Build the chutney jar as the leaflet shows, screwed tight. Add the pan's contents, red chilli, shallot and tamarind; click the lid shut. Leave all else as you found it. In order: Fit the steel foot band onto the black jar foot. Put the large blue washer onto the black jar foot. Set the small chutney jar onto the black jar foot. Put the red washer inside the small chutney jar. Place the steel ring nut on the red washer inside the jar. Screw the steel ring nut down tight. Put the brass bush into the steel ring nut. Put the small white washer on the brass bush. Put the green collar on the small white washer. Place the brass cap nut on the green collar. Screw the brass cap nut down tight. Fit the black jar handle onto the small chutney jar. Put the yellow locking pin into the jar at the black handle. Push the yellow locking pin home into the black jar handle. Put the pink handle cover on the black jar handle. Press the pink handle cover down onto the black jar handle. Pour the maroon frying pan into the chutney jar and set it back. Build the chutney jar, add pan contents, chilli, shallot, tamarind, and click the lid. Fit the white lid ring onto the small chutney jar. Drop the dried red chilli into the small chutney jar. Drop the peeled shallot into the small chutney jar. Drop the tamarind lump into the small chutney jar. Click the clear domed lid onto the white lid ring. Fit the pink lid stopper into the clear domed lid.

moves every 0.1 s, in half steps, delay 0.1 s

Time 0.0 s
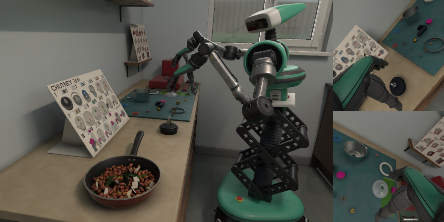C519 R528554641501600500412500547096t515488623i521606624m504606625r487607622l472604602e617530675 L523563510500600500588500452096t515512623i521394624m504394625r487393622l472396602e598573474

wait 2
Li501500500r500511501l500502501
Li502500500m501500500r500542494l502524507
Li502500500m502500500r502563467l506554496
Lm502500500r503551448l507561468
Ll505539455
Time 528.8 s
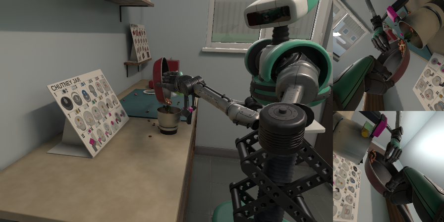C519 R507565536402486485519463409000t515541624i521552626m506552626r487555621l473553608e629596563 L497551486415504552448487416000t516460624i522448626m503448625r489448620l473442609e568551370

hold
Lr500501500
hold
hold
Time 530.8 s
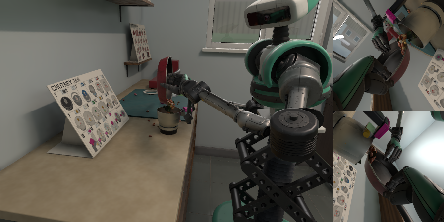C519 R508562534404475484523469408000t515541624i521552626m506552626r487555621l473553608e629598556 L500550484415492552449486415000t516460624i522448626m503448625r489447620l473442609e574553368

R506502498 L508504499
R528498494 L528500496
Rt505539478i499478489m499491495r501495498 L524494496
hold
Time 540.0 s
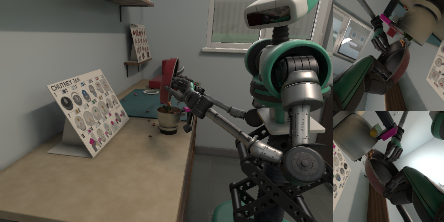C519 R511561531409462482526483405000t516541624i520552626m505552626r487555621l473553608e619599527 L505553480418473550452486413000t516460624i523448626m503448625r489447620l473442609e594584383

hold
hold
hold
Lt502464480i496522489m502507496
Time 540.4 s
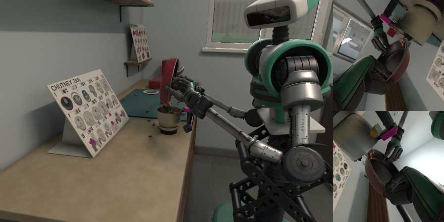C519 R511561531409462482526483405000t516541624i520552626m505552626r487555621l473553608e619599527 L505553480418473550452486413000t516460624i523448626m503448625r489447620l473442609e594584383

hold
hold
Lm500509496
hold
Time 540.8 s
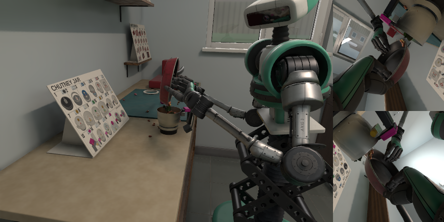C519 R511561531409462482526483405000t516541624i520552626m505552626r487555621l473553608e619599527 L505553480418473550452486413000t516460624i522448626m505448625r489447620l473442609e594584383

hold
Lm501507496
hold
hold
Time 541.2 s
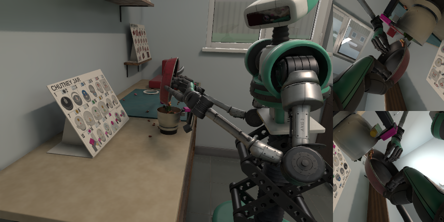C519 R511561531409462482526483405000t516541624i520552626m505552626r487555621l473553608e619599527 L505553480418473550452486413000t516460624i522448626m503448625r489447620l473442609e594584383

hold
hold
hold
hold
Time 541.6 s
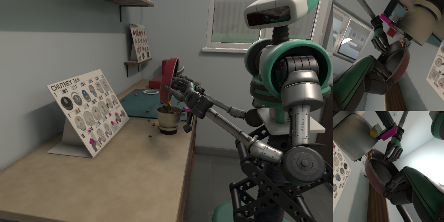C519 R511561531409462482526483405000t516541624i520552626m505552626r487555621l473553608e619599527 L505553480418473550452486413000t516460624i522448626m503448625r489447620l473442609e594584383

hold
Ri499480491
hold
hold
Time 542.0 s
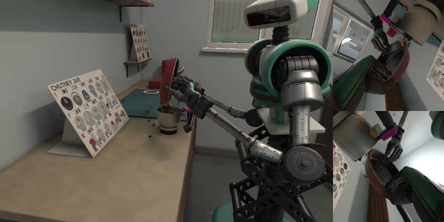C519 R511561531409462482526483405000t516541624i520552626m505552626r487555621l473553608e619599527 L505553480418473550452486413000t516460624i522448626m503448625r489447620l473442609e594584383

hold
hold
hold
hold
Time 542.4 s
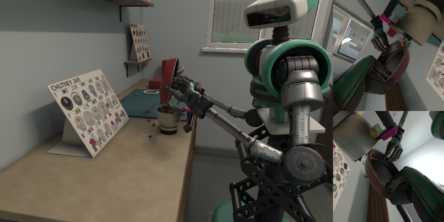C519 R511561531409462482526483405000t516541624i520552626m505552626r487555621l473553608e619599527 L505553480418473550452486413000t516460624i522448626m503448625r489447620l473442609e594584383

hold
hold
hold
hold
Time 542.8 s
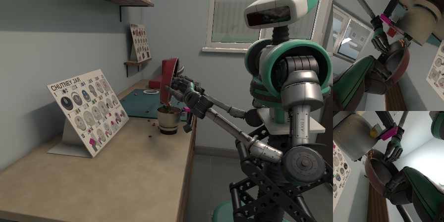C519 R511561531409462482526483405000t516541624i520552626m505552626r487555621l473553608e619599527 L505553480418473550452486413000t516460624i522448626m503448625r489447620l473442609e594584383

hold
hold
hold
hold
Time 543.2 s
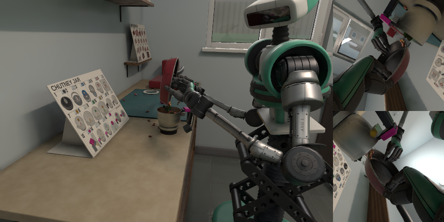C519 R511561531409462482526483405000t516541624i520552626m505552626r487555621l473553608e619599527 L505553480418473550452486413000t516460624i522448626m503448625r489447620l473442609e594584383

hold
hold
hold
hold
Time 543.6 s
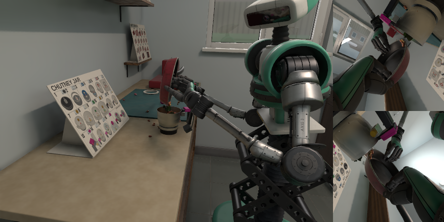C519 R511561531409462482526483405000t516541624i520552626m505552626r487555621l473553608e619599527 L505553480418473550452486413000t516460624i522448626m503448625r489447620l473442609e594584383

hold
hold
hold
hold
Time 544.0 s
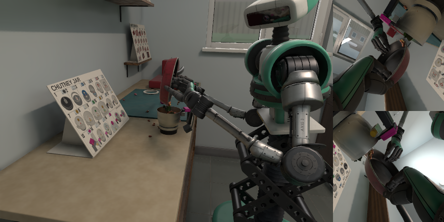C519 R511561531409462482526483405000t516541624i520552626m505552626r487555621l473553608e619599527 L505553480418473550452486413000t516460624i522448626m503448625r489447620l473442609e594584383

hold
hold
hold
hold
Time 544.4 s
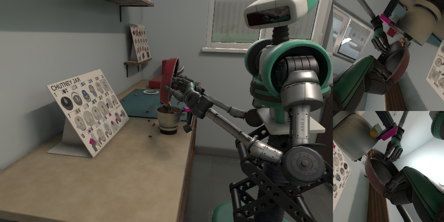C519 R511561531409462482526483405000t516541624i520552626m505552626r487555621l473553608e619599527 L505553480418473550452486413000t516460624i522448626m503448625r489447620l473442609e594584383

hold
hold
hold
hold
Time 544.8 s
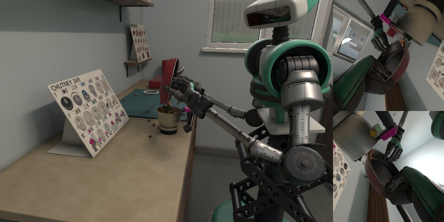C519 R511561531409462482526483405000t516541624i520552626m505552626r487555621l473553608e619599527 L505553480418473550452486413000t516460624i522448626m503448625r489447620l473442609e594584383

hold
hold
hold
hold
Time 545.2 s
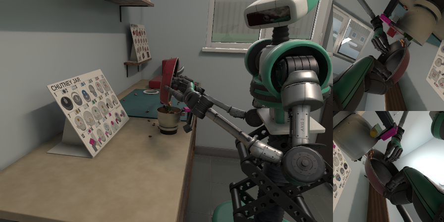C519 R511561531409462482526483405000t516541624i520552626m505552626r487555621l473553608e619599527 L505553480418473550452486413000t516460624i522448626m503448625r489447620l473442609e594584383

hold
hold
hold
hold
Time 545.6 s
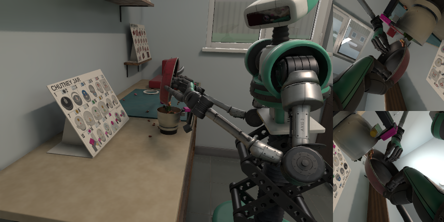C519 R511561531409462482526483405000t516541624i520552626m505552626r487555621l473553608e619599527 L505553480418473550452486413000t516460624i522448626m503448625r489447620l473442609e594584383

hold
hold
hold
hold
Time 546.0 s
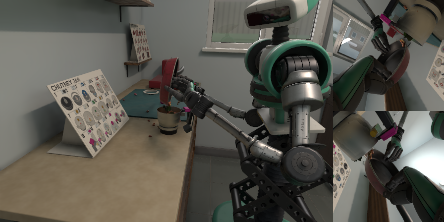C519 R511561531409462482526483405000t516541624i520552626m505552626r487555621l473553608e619599527 L505553480418473550452486413000t516460624i522448626m503448625r489447620l473442609e594584383

hold
hold
hold
hold
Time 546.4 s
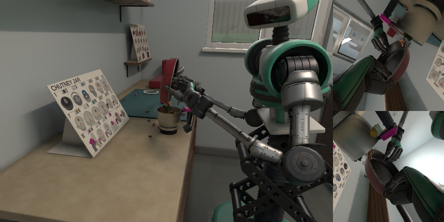C519 R511561531409462482526483405000t516541624i520552626m505552626r487555621l473553608e619599527 L505553480418473550452486413000t516460624i522448626m503448625r489447620l473442609e594584383

hold
hold
hold
hold
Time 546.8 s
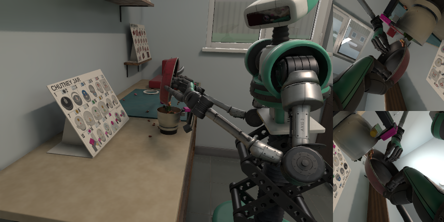C519 R511561531409462482526483405000t516541624i520552626m505552626r487555621l473553608e619599527 L505553480418473550452486413000t516460624i522448626m503448625r489447620l473442609e594584383

hold
hold
hold
hold
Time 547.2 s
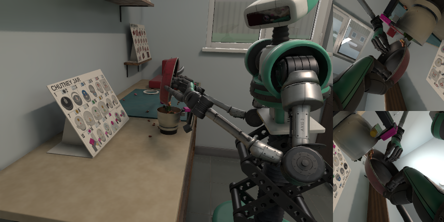C519 R511561531409462482526483405000t516541624i520552626m505552626r487555621l473553608e619599527 L505553480418473550452486413000t516460624i522448626m503448625r489447620l473442609e594584383

hold
R498496498 L498500500502500500500
R478496496502500498500e493504533 L476508500504502498500
R467498495505500494500e497506562 L464514499507502493500
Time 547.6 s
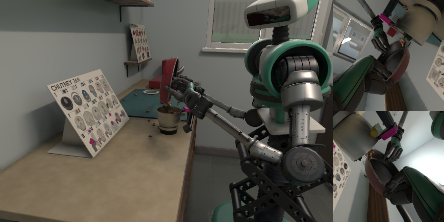C519 R510561531409462482526484405000t515541624i520552626m505552626r487555621l473553608e619599527 L504553480418473550452487413000t516460624i522448626m503448625r489447620l473442609e594584384

R521502488e553506564 L517512493505502494500e538520521
R573500480502500498500e591502529 L571506486
R513494491e516500519 L514500497502500500500
R428492506500500502500e423498516 L429498512
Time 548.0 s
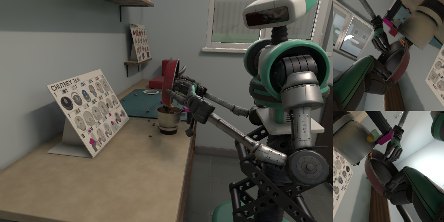C519 R515562529408466481525486404000t515540624i520552626m505552626r487555621l473553608e627600537 L508555478417474550451491414000t516460624i522448626m503448625r489447620l473442609e601587387

R470500500e479500508 L470504504t504464480i497522490m501507497
R559506483500500500500e569500486 L561508489502500498500e576506496
R529494490502500502500e522500500 L530496496502500502500e530516522
R446486504e429498510 L447490510
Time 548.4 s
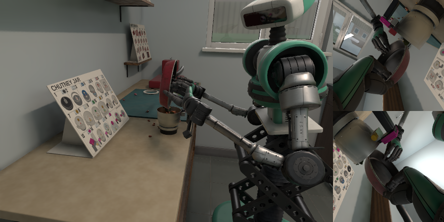C519 R513562529408466481525487404000t515540624i520552626m505552626r487555621l473553608e627600538 L506557477417474549451493413000t516460624i521448626m504448625r489447620l473442609e601589390

R476498500e478500506 L476502506
R557506483e571500486 L557512489
R525496490 L526500496502502500500
R440486507502500502500e423496510 L441492513
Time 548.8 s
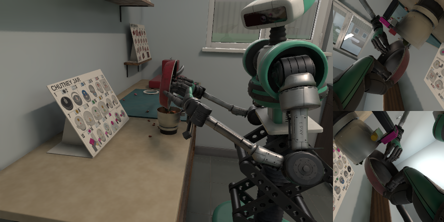C519 R513562529408466481525487404000t515540624i520552626m505552626r487555621l473553608e627600538 L506557477417473549451493413000t516460624i521448626m504448625r489447620l473442609e602590392

R442496507e445498511 L445500513
R510506495e524502504 L510506499
R543500488e546504500 L546500494
R533490489e520500500
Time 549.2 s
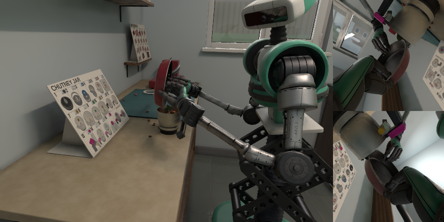C519 R507562529408466481525489404000t515541624i520552626m505552626r487555621l473553608e621600540 L500557478418473550450494414000t516460624i521448626m504448626r489447620l473442609e597591394

hold
hold
hold
L502498502
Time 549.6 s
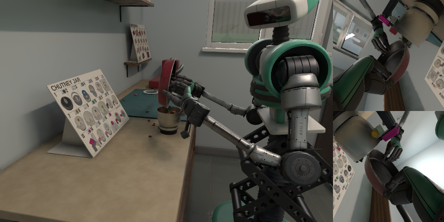C519 R509561529408466481524489404000t515540624i520552626m505552626r487555621l473553608e624600540 L502557477418472549450493413000t516460624i521448626m504448626r489447620l473442609e599591394

hold
hold
hold
hold
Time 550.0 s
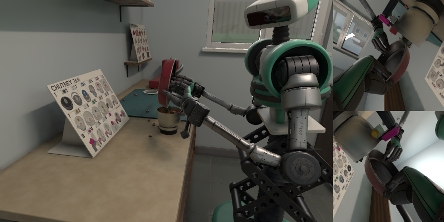C519 R510561529408466481524489404000t515540624i520552626m505552626r487555621l473553608e624600540 L503556477418472550450493414000t516460624i521448626m504448626r489447620l473442609e599591394

hold
hold
hold
Rt504539477i499481491r500496498
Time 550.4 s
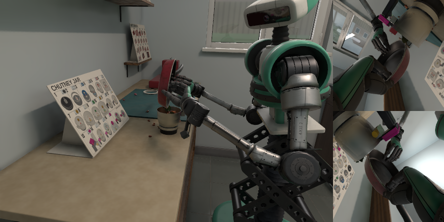C519 R510561529408466481524489404000t515540624i520552626m505552626r487555621l473553608e624600540 L503556477418472550450493414000t516460624i521448626m504448626r489447620l473442609e599591394

hold
hold
hold
hold
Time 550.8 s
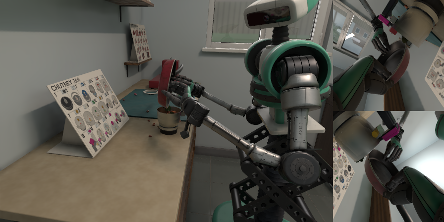C519 R510561529408466481524489404000t515540624i520552626m505552626r487555621l473553608e624600540 L503556477418472550450493414000t516460624i521448626m504448626r489447620l473442609e599591394

hold
hold
hold
hold
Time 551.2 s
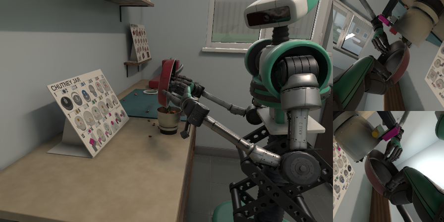C519 R510561529408466481524489404000t515541624i520552626m505552626r487555621l473553608e624600540 L503556477418472550450493414000t516460624i521448626m504448626r489447620l473442609e599591394

hold
hold
hold
hold
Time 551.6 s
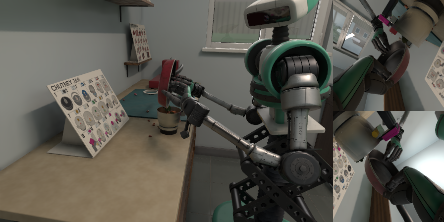C519 R510561529408466481524489404000t515541624i520552626m505552626r487555621l473553608e624600540 L503556477418472550450493414000t516460624i521448626m504448626r489447620l473442609e599591394

hold
hold
hold
hold
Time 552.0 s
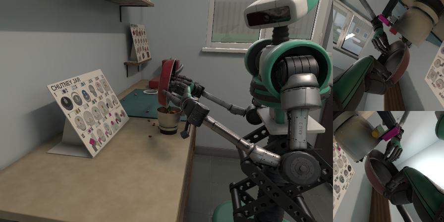C519 R510561529408466481524489404000t515541624i520552626m505552626r487555621l473553608e624600540 L503556477418472550450493414000t516460624i521448626m504448626r489447620l473442609e599591394

hold
hold
hold
hold
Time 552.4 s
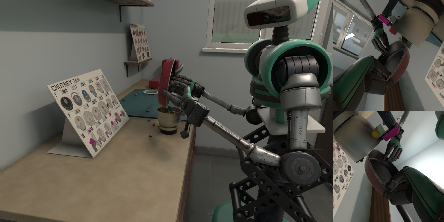C519 R510561529408466481524489404000t515541624i520552626m505552626r487555621l473553608e624600540 L503556477418472550450493414000t516460624i521448626m504448626r489447620l473442609e599591394

hold
hold
hold
Li497521490m501508496r500501500
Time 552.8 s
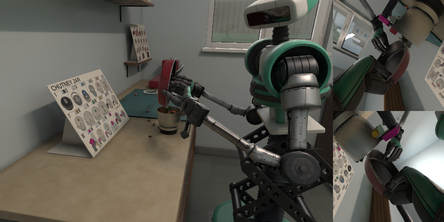C519 R510561529408466481524489404000t515541624i520552626m505552626r487555621l473553608e624600540 L503556477418472550450493414000t516460624i521448626m504448626r489447620l473442609e599591394

hold
hold
Li496519491r500502499
hold
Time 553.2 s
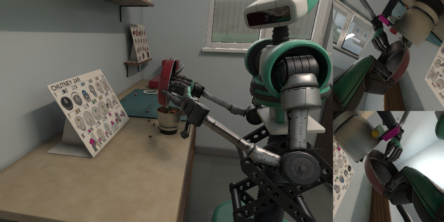C519 R510561529408466481524489404000t515541624i520552626m505552626r487555621l473553608e624600540 L503556477418472550450494414000t517460624i523448626m504448625r489447620l473442609e599591394

hold
hold
hold
hold
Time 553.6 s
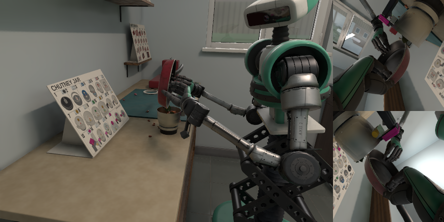C519 R510561529408466481524489404000t515541624i520552626m505552626r487555621l473553608e624600540 L503556477418472550450494414000t517460624i523448626m504448625r488447620l473442609e599591394

hold
hold
hold
hold
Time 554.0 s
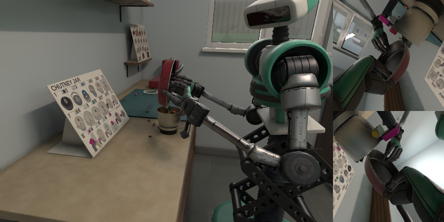C519 R510561529408466481524489404000t515541624i520552626m505552626r487555621l473553608e624600540 L503556477418472550450494414000t517460624i523448626m504448625r488447620l473442609e599591394

hold
hold
hold
hold
